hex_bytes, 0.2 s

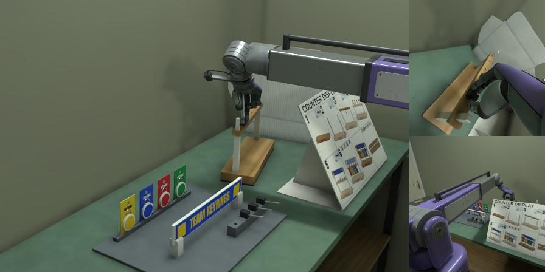R 122 521 1483, 9 99 -6, 23 4 97, 22, tips 15 28 122, 24 65 123, 6 66 123, -8 30 76, -18 31 67. Base. Camera 697, 1 36 93, 100 -2 0

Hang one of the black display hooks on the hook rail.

7F27ED71E800800800C138008008008008008008008008008067FD8187FD80A80C800800800
